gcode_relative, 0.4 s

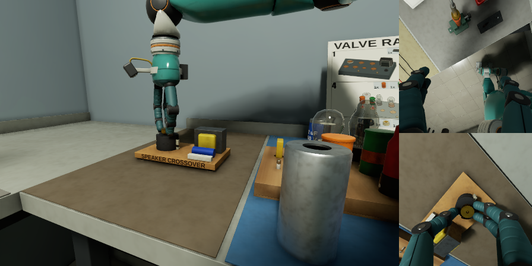R 561 -236 66, 1 1 -100, 98 -21 0, 27, tips 0 -22 146, 12 22 147, -12 22 147. L 342 360 294, 0 0 -100, 0 -100 0, 126, tips 0 75 145, 12 -74 147, -12 -74 147. Base. Head -34 12. Camera 167 -53 143, 81 -55 -21, -57 -82 0

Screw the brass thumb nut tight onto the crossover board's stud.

T1 G91 G1 X1.3 Y-2.4 Z0.6 A-0.8 B-0.4 C51.0 S27.3
